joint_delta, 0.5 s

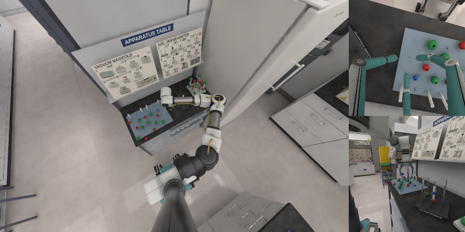R joints 79 51 -89 114 77 -84 -14, 552 -215 124, 6 1 -100, 22 97 2, 51, tips 0 -32 200, 27 16 199, -28 16 200. Torso joints 456. Base. Camera 35 -38 1110, 39 -19 -90, -45 -89 0

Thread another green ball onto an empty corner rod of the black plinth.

R441443464566409515582501t500500500i500500500m500500500 B500500500
